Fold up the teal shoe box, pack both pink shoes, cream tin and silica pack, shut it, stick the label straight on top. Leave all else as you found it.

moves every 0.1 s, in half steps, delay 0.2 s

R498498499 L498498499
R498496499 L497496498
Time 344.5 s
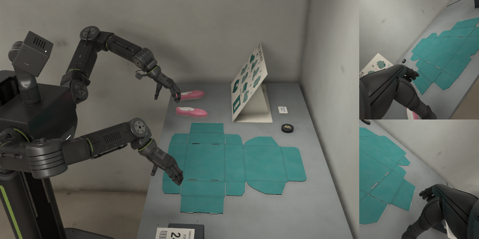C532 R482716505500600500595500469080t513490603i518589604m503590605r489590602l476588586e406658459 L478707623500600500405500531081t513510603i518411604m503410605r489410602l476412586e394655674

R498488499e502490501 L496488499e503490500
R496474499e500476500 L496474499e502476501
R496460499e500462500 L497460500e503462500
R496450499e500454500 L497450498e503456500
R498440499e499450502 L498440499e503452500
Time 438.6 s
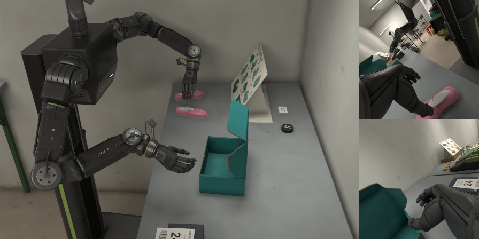C532 R501704514585540535538500408038t513514604i518565606m503565606r490565602l477567592e390694483 L499721657497599488525513596066t512500605i518422606m503421605r489421602l477420590e447652710

hold
hold
hold
L501542498
L505578496501498498500
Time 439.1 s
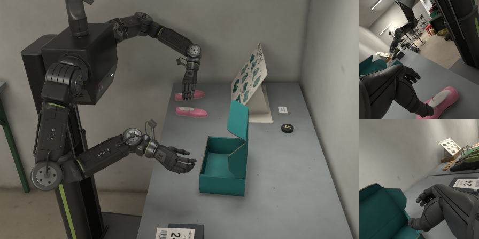C532 R501704514585540535538500408038t513514604i518565606m503565606r490565602l477567592e390694484 L499721657497599488525513596066t512500605i518422606m503421605r489421602l477420590e447652710

L504572495
hold
L498508499
hold
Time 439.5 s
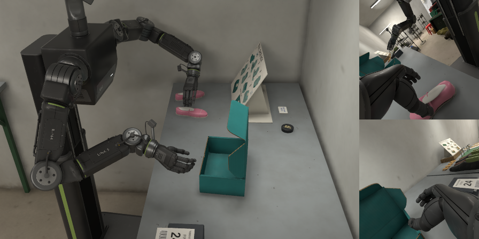C532 R501704514585540535538500408038t513514604i518565606m503565606r490565602l477567592e390694484 L500731657497599488524513596066t512500605i518422606m503421605r489421602l477420590e448658707

hold
hold
L498500499
L498500499
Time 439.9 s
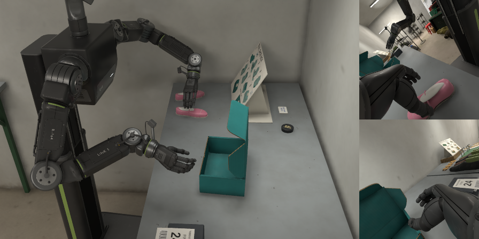C532 R501704514585540535538500408038t513514604i518565606m503565606r490565602l477567592e390694484 L500732657498599488524512596066t512500605i518422606m503421605r489421602l477420590e449659707

L498500499
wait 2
L497534500t500496500i500504500m500505500r500505500l500504502
L497564500500502500500
L496566499r500505500l500504501
L497544500t500497500i500504500m500505500r500505500l500505501
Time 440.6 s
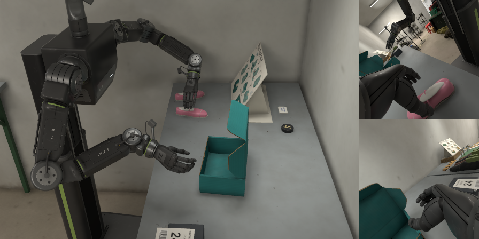C532 R501704514585540535538500408038t513514604i518565606m503565606r490565602l477567592e390694484 L500734657498599488524512596065t512499605i518422606m503422606r489422602l477421590e449660707

L497520500t500497500m500505500r500505500l500506500
L497508498t500497500i500504500m500505500r500505500l500505500
L498502499t500497500i500504500m500505500r500505500l500504500
L497502500t500497500i500504500m500505500r500505500l500505500
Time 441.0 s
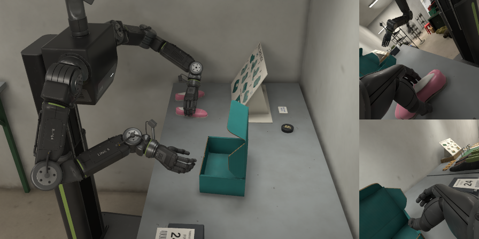C532 R501704514585540535538500408038t513514604i518565606m503565606r490565602l477567592e390694484 L500743657497599488525512596054t513495605i518428606m503429606r489429602l477428592e450666704

Lt500496500i500504500m500505500r500505500l500505500
Lt500496500i500505500m500506500r500500501l500505500
Li500505500m500506500r500499500l500505500
Lt500496500i500505500m500506500l500505500
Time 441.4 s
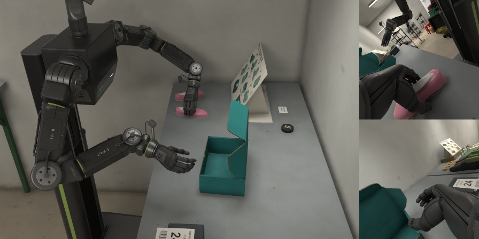C532 R501704514585540535538500408038t513514604i518565606m503565606r490565602l477567592e390694484 L500744657497599488525512596046t512492605i518432606m503435606r489434602l477434592e450666704

Lt500495500i500506500m500500499l500505500
Lt500495500i500506500l500505500
Lt500500499i500506500l500499500
Li500506500l500499500
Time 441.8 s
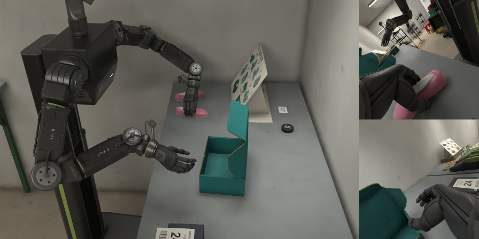C532 R501704514585540535538500408038t513514604i518565606m503565606r490565602l477567592e390694484 L500744657497599488525512596038t512489605i518438606m503440606r489433602l477439592e450666704

Lt500494499i500503499m500501500r500501500l500501500
Lt501488499i500504498m500503500l500501500
Lt501487499i500504498
L501492496502498501500t501490499r500501500
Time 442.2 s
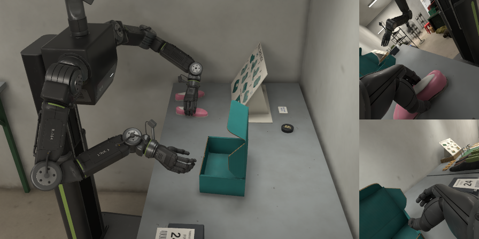C532 R501704514585540535538500408038t513514604i518565606m503565606r490565602l477567592e390694484 L500744657497599488525512596037t512490604i518442606m503438605r489433602l477439592e450666704

L504460478502488504500t501492499
L510426457505476506500t500492499i500506499r500501500
L514420435505466506500t500491499m500502499r500501500
L520434422505458504500t500489499i499507499m500503499
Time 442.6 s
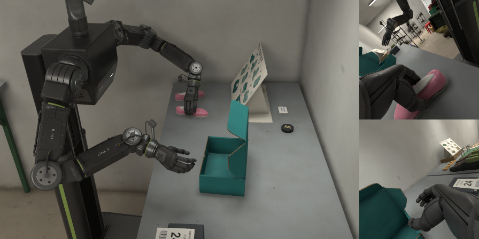C532 R501704514585540535538500408038t513514604i518565606m503565606r490565602l477567592e390694484 L501742656497599489522512597034t513487604i518441605m503440605r489434602l477439592e450665704

L521454413503454502500t501488498i499508498m500504499r500502500l500501500
L524464410503454502500t501486498i499509498
L524470410502454501500
L524470410503454500500t501484497i500510498m500505499r500502500l500501500e528510483
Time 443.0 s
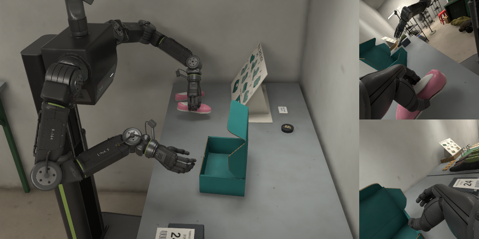C532 R501704514585540535538500408038t513514604i518565606m503565606r490565602l477567592e390694484 L504730643496600492499508600033t512486604i517442605m503440605r489435602l477440592e450661706

L522466409501454498500
L521462410501456498500
L522456409500456497500r500502500l500501500
L522452409499454494500
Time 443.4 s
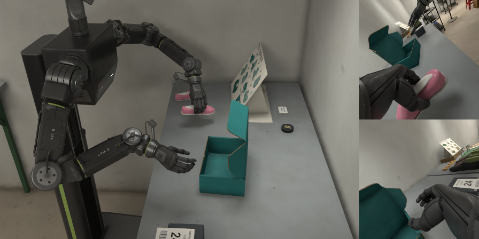C532 R501704514585540535538500408038t513514604i518565606m503565606r490565602l477567592e390694484 L508725628497600494471505595032t512486604i517442606m503440605r489437602l477441592e455662703

L523448404496454492500
L524450400493454490500
L525458395493454487500
L526470391491454486500
